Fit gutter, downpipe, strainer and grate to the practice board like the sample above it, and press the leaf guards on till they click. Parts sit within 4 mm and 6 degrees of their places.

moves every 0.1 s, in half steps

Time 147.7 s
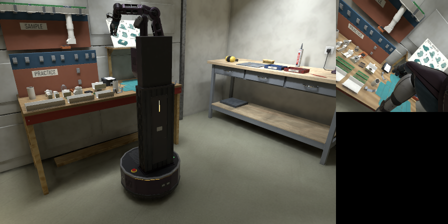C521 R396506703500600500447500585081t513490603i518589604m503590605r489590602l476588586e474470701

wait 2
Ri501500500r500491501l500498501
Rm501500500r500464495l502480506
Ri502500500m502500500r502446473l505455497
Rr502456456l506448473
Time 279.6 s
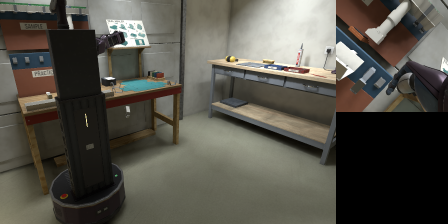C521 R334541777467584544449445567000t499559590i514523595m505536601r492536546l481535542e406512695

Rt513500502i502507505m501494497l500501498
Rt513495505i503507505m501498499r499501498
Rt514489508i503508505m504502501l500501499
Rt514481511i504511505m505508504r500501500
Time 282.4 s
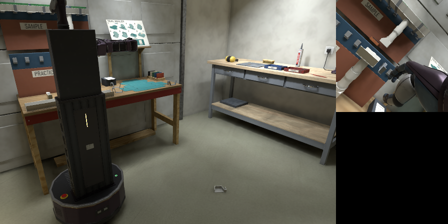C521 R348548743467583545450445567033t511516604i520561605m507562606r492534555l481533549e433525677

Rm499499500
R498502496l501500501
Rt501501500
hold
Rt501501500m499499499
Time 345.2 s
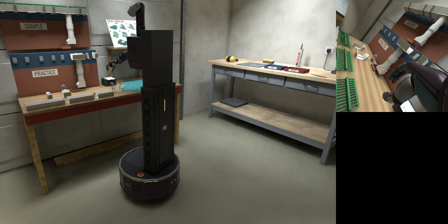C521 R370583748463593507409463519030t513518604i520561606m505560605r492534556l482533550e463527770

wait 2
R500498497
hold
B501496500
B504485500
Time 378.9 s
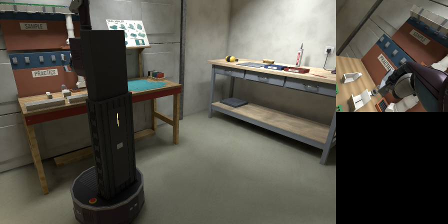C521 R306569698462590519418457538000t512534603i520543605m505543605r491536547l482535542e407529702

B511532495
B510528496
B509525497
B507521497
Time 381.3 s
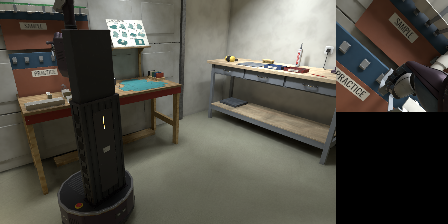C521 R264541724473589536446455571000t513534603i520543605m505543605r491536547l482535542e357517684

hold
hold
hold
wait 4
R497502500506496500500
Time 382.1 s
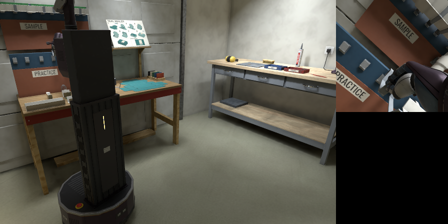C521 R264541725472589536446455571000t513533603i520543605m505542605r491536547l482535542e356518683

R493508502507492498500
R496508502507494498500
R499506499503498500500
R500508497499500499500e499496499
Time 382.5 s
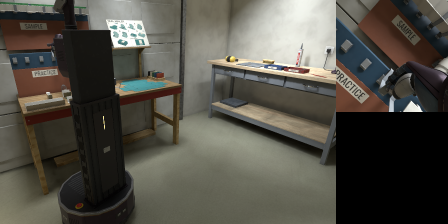C521 R263543726472588538443453567000t513533603i520543605m505542605r491536547l482535542e356519684

R500508497
R500504497499500499500
hold
hold
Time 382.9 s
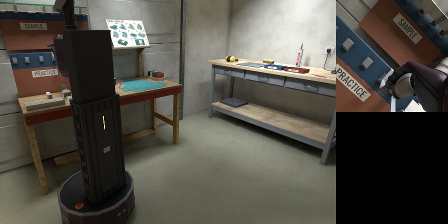C521 R263545726473589537443454568000t513533603i520543605m505542605r491536547l482535542e356518683

hold
R497504497491500492500
R496512499484502485500
R497516497485502487500
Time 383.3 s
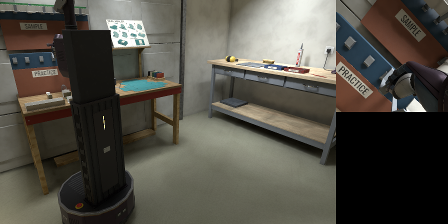C521 R263546726476591533441459570000t513533603i520543605m505542605r491536547l482535542e353518682

R498518496491500492500
R501520496497500497500
R501520496501500501500
R501516496503500503500
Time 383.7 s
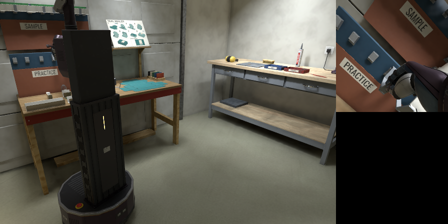C521 R263551726480594529440466572000t513533603i520543604m505542605r491536547l482535542e352519681

R501510496503500503500
R503504497
hold
hold
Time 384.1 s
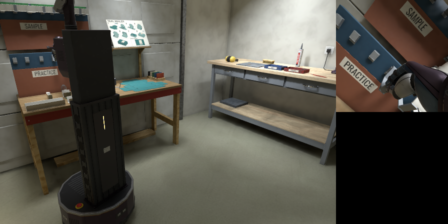C521 R263552726479593530440464572000t513533603i520543604m505542605r491536547l482535542e353521682

hold
Rt502525488i497488494m499485490
R501496496t500499500i500499500m500499500
Rt500498500i500502500m500502500
Rt500496500i501504500m500504500
Rt500491500i501511500m500512500r500500501l500500501
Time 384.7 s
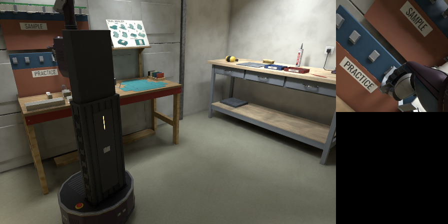C521 R263552726479593530440464572004t513529604i520546605m505546605r491536547l482535542e353520682

Rt500485500i501518499m500519499r500497503l500498504
R500498497t500490500i500513500m500514500r500498505l500499503
Rt500495500m500507500r500499503l501498503
R501494496i499501501r500500502l501500504
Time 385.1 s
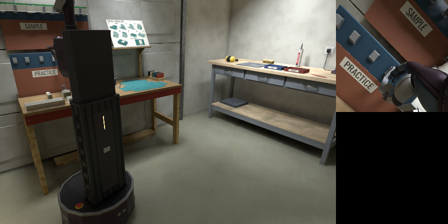C521 R263552726479593530440464572031t513518604i520561605m505561605r492534551l482533546e353520682

R508474488501500501500t500500501r500500502
R516452479
R532452464503502503500r500500502
R544468451504506504500r500500502l500500501e549478517
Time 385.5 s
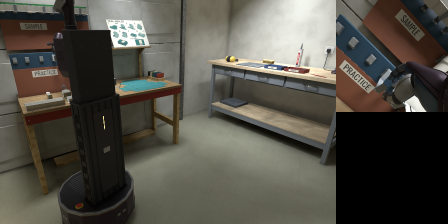C521 R267544721478592532442462572031t513518605i520561605m505561605r492534554l482533549e357517684

R545518452504506504500
R541566457504506504500r500500502
R533596463503504503500r500500501
R529602467503504503500
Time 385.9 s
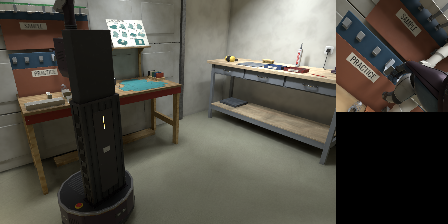C521 R276558713476590535446457573031t513518605i520561605m505561605r492534555l482533550e366522687

R528600469503504503500e517550505
R528600469502504504500e511546502
R528600469e508548500
R528600471503502503500e508556497
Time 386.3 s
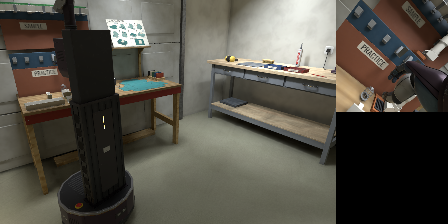C521 R281579707475589537449455573031t513518605i520561605m505561605r492534555l482533550e369532688

R527598473503504503500e504558493
R525602472503504503500e501558490
R524598473503504503500e498556487
R521596476503502503500e499554486
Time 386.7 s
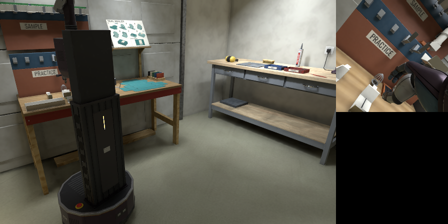C521 R287600702474588540452452574031t513518605i520561605m505561605r492534555l482533550e369544686

R515590484e493552483
R509582492501502501500e489546482
R503558500
R499536501
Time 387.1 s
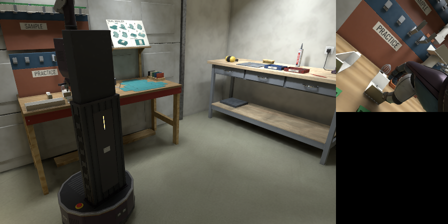C521 R288615701474587541453451574031t513518605i520561605m505561605r492534555l482533550e367554682

R499518501
R497508500
hold
hold
hold
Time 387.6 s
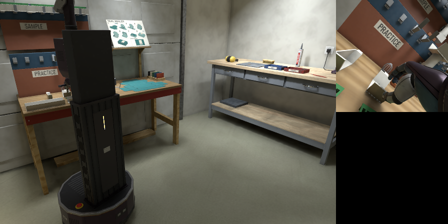C521 R288617701474587541453451574031t513518605i520561605m505561605r492534555l482533550e367555681

R499510501t500506500i500495500m500496500
R495522506
R492530506t500506500i500495500m500496500
R493530505t500505500i500495500m500496500
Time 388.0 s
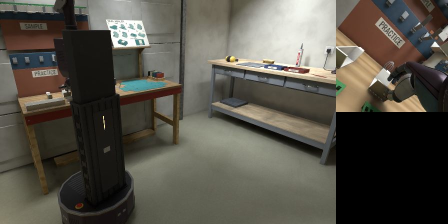C521 R287622703474587541453452574021t513523605i520556605m505557605r492534555l482533550e365558680

R496524504t500505500i500495500m500496500
R497514503t500505500i500495500m500496500
Rt500505500i500495500m500496500
R500502497t500505500i500495500m500496500
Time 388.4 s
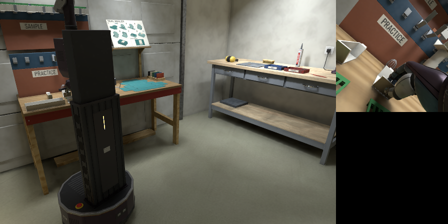C521 R286625704474587541453451574010t513529605i520550605m505553605r492534555l482533550e364560678

Rt499506500i500494500m500496500
Rt499506500i500494500m500495500
Ri500496499m500495500
Rt500501499i500499499m500495500
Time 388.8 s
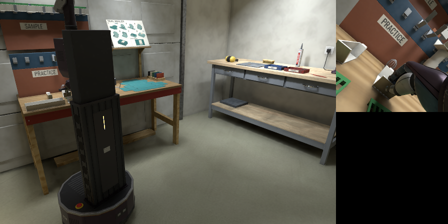C521 R286626703474587541453451574002t512533605i520546606m505548605r492534555l482533550e364560678

Rt500504499i499497499m501500500
Rt503525489i497487495m500491495r500500499l500500499
R501494499t506543473i494477489m499482488r500500497l500500498
R501478499t510550457i491471482m497475482
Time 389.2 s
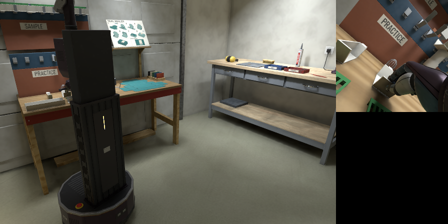C521 R286625704474587541453452574000t512535605i521545606m506547605r492534554l482533549e364560678

R499458499m497475481l501500498e505472515
R494436495r500500498l501501498e507460519
R492416491t511547458r500500498e510454522
R486404482501498501500t511547459i491472482r500500498l500500498e507452519
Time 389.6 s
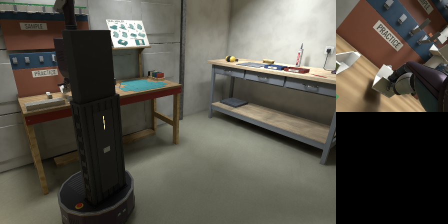C521 R285613703474587541453451574000t511537604i521545606m506547605r492534552l482534547e366553682

R477400477503496503500e499452516
R470398473m497474480r500500498l500500498e491456510
R469398475503498500500e485454508
R466396478503496500500e483450507
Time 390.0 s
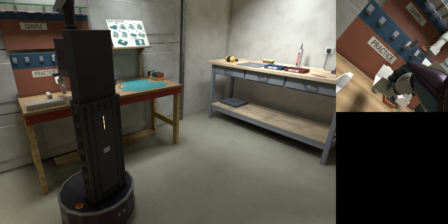C521 R280592698472586542452450572000t511537604i521545606m506547605r492533549l482534545e364543685

R463398481503496503500t512547459r500501498l500501498e479452503
R459400485503498503500e474454499
R457402491501498501500e470454495
R453400498501496501500e471452493
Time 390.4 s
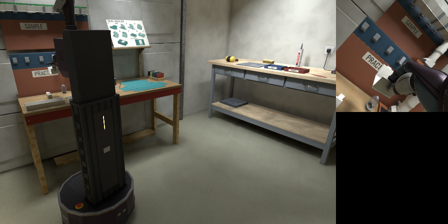C521 R271571696470586542451448570000t512537604i521545606m506547605r492534548l482535543e359533685

R451400501504496501500i491471482r500501500
R449404506504496501500
R448408510503498503500e466456484
R446420519503498503500e462460480
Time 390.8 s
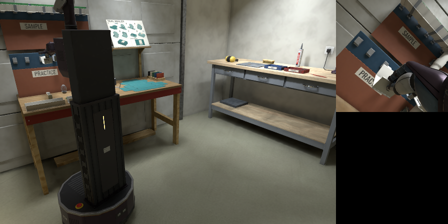C521 R260551697468585543450447568000t512536604i521544606m506547605r492535547l482535543e352523682

R444434530r499501499e460466475
R444456541501498501500
R450476547
R464492540
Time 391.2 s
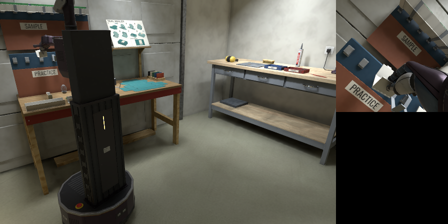C521 R249541706468584543449446567000t512536604i521544606m506547605r491536547l482535543e343519676

R479500527
R488502513
R495502506
R499500501
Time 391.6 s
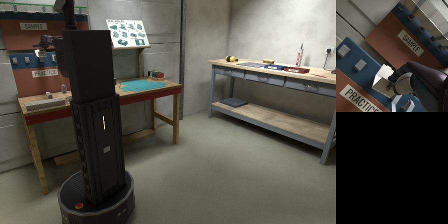C521 R245541710467584543449446567000t512536604i521544606m506547605r491536547l482535543e340520674

Rm497473479
hold
hold
R500500494495510503500
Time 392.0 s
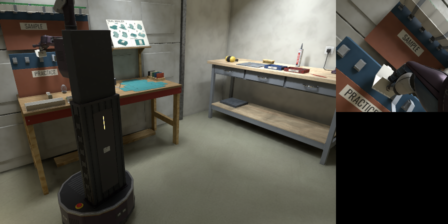C521 R245541710467584544449446567000t512536604i521544606m506547605r491536547l482535543e340520674

R498500493489518503500
R498500493489518503500
R498498493493514502500
R501498496496510502500
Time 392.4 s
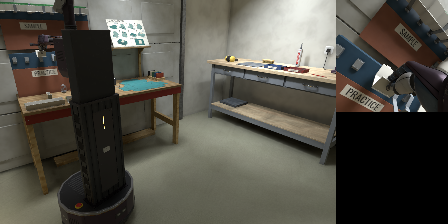C521 R245542710470586541459450576000t512536604i521544606m506547605r491536547l482535543e336520671

hold
R501498496500502500500
hold
hold
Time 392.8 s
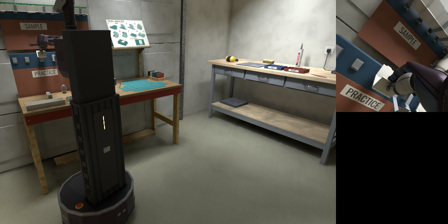C521 R245542710471587541461451578000t512536604i521544606m506547605r491536547l482535543e335520670

hold
R497500500497500497500
R496502504494500498500
R495504503494500498500
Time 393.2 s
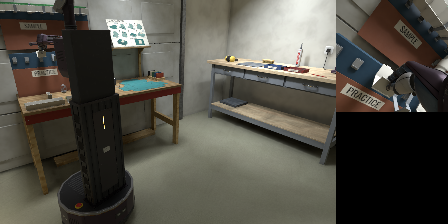C521 R245542710472588539460453579000t512536604i521544606m506547605r491536547l482535543e334520669

R499506499t513547459m498473478
R501506499
R501508499499500499500
hold
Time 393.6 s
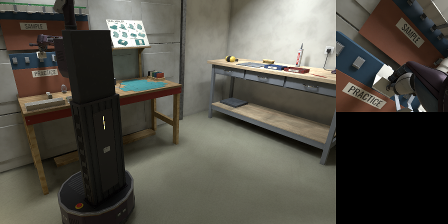C521 R244544711473589537460455580000t512536604i521544606m505547605r491536547l482535543e334521668

hold
hold
hold
R501506499491496492500
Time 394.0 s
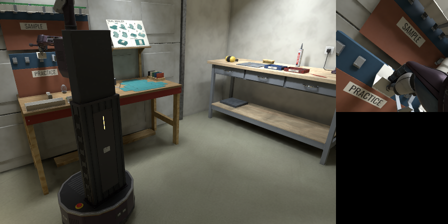C521 R244544711473589537460455580000t512536604i521544606m505547605r491536547l482535543e334521668

R500514500484494485500
R499518499484496488500
R500518497490500494500
R501520496
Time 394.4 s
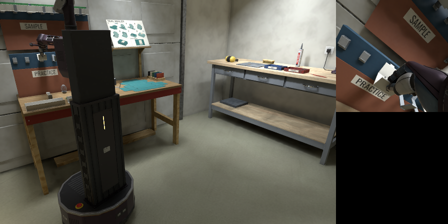C521 R244548711480594527454467583000t512536605i520544606m505546605r491536547l482535543e331521665

R501520496501500501500
R503516497
R503510497504500501500
R501504496
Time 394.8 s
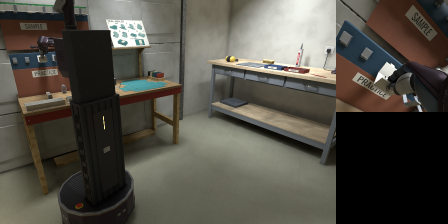C521 R244552711479594528454465582000t512536605i520544606m505546604r491536547l482535543e332523666

R500500494501500501500
hold
R501500496
hold
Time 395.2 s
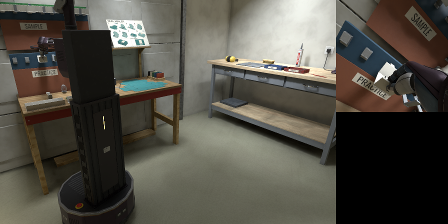C521 R244552711479593528455465582000t512536605i521544606m505546605r491536547l482535543e332523667

Rt510540473i493477488m499479486
Rt503516494i498492497m500492496
Rt500499500i500501500m500501500
Rt500497500i500503500m500503500
Rt500495499i500505499m500504499
R500498497t501482499i500515499m499517500r500499503l500499503
